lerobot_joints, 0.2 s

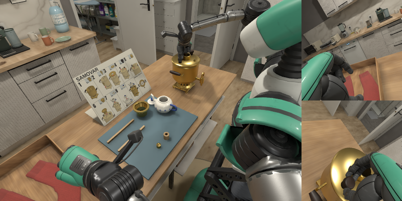R joints 130 51 -120 107 76 -97 116, 509 -286 240, 1 1 -100, 42 -91 0, 20, tips 15 30 124, 24 65 125, 6 64 125, -10 42 56, -22 41 51. L joints 108 125 -92 132 71 -36 34, 412 455 279, 49 -10 -86, -85 -25 -46, 32, tips 16 -14 124, 15 -79 126, 6 -44 74, -10 -40 66, -21 -39 60. Torso joints 266. Base. Camera 95 520 699, 48 -59 -65, -80 -59 -6
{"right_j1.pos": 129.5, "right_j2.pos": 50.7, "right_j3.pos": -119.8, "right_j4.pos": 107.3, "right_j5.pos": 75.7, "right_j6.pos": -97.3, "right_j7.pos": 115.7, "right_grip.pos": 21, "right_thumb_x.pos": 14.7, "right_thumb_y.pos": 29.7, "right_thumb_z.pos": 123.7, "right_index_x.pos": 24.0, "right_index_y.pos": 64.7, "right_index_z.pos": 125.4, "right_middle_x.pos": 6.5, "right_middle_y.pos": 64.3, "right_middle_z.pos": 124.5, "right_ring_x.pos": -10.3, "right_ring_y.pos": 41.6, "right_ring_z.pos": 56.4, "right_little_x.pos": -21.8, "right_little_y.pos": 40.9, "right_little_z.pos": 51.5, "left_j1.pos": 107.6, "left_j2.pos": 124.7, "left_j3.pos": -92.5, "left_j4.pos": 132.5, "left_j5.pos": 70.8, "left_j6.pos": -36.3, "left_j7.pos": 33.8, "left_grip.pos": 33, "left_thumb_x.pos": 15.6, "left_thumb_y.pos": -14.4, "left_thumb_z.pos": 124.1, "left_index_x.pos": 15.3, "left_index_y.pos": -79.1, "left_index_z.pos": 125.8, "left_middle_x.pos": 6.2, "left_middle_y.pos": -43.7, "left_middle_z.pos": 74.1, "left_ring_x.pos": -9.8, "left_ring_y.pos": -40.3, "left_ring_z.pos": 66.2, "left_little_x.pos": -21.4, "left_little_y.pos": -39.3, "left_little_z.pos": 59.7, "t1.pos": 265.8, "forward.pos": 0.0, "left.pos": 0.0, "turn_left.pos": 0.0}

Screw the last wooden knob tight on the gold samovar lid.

{"right_j1.pos": 124.9, "right_j2.pos": 40.8, "right_j3.pos": -118.6, "right_j4.pos": 93.1, "right_j5.pos": 86.9, "right_j6.pos": -108.9, "right_j7.pos": 137.9, "right_grip.pos": 5, "right_thumb_x.pos": 18.4, "right_thumb_y.pos": 42.0, "right_thumb_z.pos": 120.5, "right_index_x.pos": 22.7, "right_index_y.pos": 57.9, "right_index_z.pos": 123.6, "right_middle_x.pos": 6.4, "right_middle_y.pos": 60.2, "right_middle_z.pos": 123.2, "right_ring_x.pos": -10.2, "right_ring_y.pos": 43.1, "right_ring_z.pos": 55.7, "right_little_x.pos": -21.3, "right_little_y.pos": 40.7, "right_little_z.pos": 51.5, "left_j1.pos": 107.6, "left_j2.pos": 124.6, "left_j3.pos": -92.7, "left_j4.pos": 132.5, "left_j5.pos": 70.5, "left_j6.pos": -36.2, "left_j7.pos": 34.0, "left_grip.pos": 34, "left_thumb_x.pos": 15.5, "left_thumb_y.pos": -14.1, "left_thumb_z.pos": 124.1, "left_index_x.pos": 15.3, "left_index_y.pos": -79.0, "left_index_z.pos": 125.8, "left_middle_x.pos": 6.2, "left_middle_y.pos": -43.7, "left_middle_z.pos": 74.0, "left_ring_x.pos": -9.9, "left_ring_y.pos": -40.2, "left_ring_z.pos": 65.4, "left_little_x.pos": -20.9, "left_little_y.pos": -39.2, "left_little_z.pos": 59.0, "t1.pos": 267.0, "forward.pos": 0.0, "left.pos": 0.0, "turn_left.pos": 0.0}
